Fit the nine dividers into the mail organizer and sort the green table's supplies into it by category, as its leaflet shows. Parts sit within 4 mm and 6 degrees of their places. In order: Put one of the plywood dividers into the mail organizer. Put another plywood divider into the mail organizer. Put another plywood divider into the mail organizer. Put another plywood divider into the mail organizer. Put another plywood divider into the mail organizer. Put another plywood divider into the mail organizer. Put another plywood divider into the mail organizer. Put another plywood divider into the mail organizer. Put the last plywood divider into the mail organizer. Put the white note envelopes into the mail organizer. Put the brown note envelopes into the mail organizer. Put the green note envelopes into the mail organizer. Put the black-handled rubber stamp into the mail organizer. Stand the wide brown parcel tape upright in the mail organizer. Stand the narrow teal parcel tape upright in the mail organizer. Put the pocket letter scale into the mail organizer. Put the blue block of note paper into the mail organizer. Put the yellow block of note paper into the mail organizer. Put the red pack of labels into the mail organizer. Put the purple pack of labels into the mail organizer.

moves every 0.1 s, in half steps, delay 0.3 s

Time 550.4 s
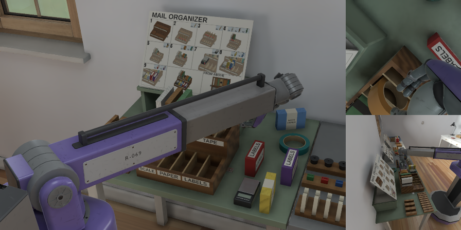C532 R540710581408521534523597500028t515526622i524569623m507569623r491531579l482532570e557670547

R540492508504484464500
R538498508504484464500
R538502506504484462500
R536506504504484462500
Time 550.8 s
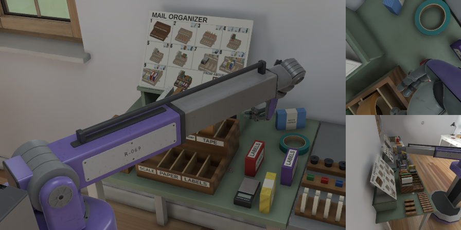C532 R549709583414544524547588508028t515526622i524569623m507569623r491531579l482532570e558662550

R534510504504484462500
R534514506504484462500
R532516506504484462500
R530520504504484464500
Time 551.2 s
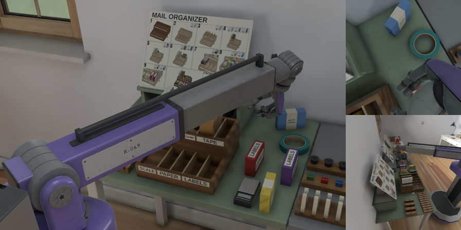C532 R558711584426565515567572517028t515526622i524569623m507569623r491531579l482532570e556659552

R528524501504482462500
R528526501502484462500
R526528499502484462500
R524528499502484464500
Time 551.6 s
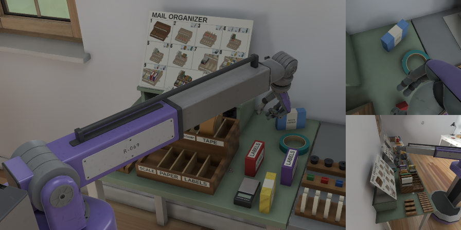C532 R565717584444582509580552529028t515526622i524569623m507569623r491531579l482532570e552661553

R522532499504482464500
R522534499504482462500
R520534499502482462500
R518536497502482464500
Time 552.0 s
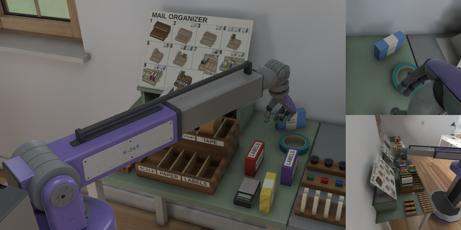C532 R572723584466594504587530540028t515526622i524569623m507569623r491531579l482532570e547667552

R518538497502482464500
R518544495504484464500
R522550495503488472500
R524554493501490480500
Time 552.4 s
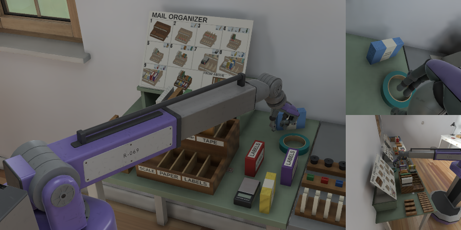C532 R578732584491600503585507552028t515526622i524569623m507569623r491531579l482532570e541677550

R518546495
R508528496
R502514496
hold
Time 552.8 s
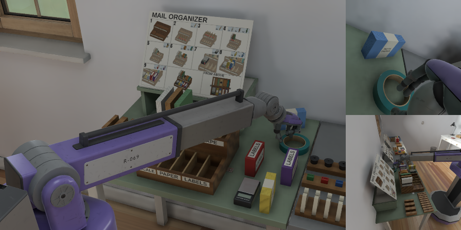C532 R583742583506600503581493558028t515526622i524569623m507569623r491531579l482532570e541689547

hold
R498496500
hold
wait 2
R498496500
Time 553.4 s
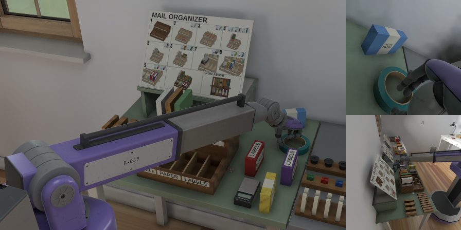C532 R584744583506600503581493558028t515526622i524569623m507569623r491531579l482532570e541691547

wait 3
R498508498
R498518498
R500522498
R500524498
